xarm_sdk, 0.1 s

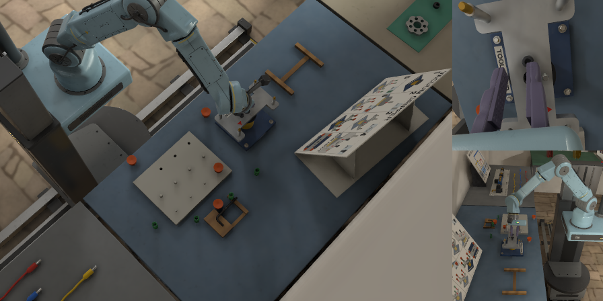R 332 -497 925, 50 -1 -86, 3 -100 3, 22. Base. Camera -267 -946 2387, 28 25 -93, 70 -72 2
arm.set_servo_cartesian([332.4, -496.8, 924.8, 177.9, -30.2, 3.0])
arm.set_gripper_position(257)
base.move(0.0, 0.0, 0.0)

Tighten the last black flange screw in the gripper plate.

arm.set_servo_cartesian([332.1, -494.9, 926.1, 177.8, -27.7, 24.1])
base.move(-0.1, 0.0, 0.0)
